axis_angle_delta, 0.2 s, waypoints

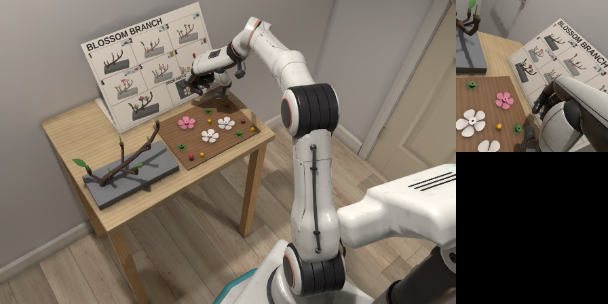R 632 -342 78, 1 0 -100, 93 36 1, 17, tips 24 40 155, 24 94 156, 9 62 105, -14 57 94, -31 56 85. Base. Camera 44 412 997, 34 -52 -79, -80 -59 4

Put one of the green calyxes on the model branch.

position: 0.1 -1.0 -3.1; rotation: -0.23 0.21 -0.95 1.6; gripper: 1.7; thumb: 0.0 0.0 0.0; index: 0.0 0.0 0.0; middle: 0.0 0.0 0.0; ring: 0.0 0.1 0.0; little: 0.0 0.0 0.0
base: 0.0 0.0 0.0
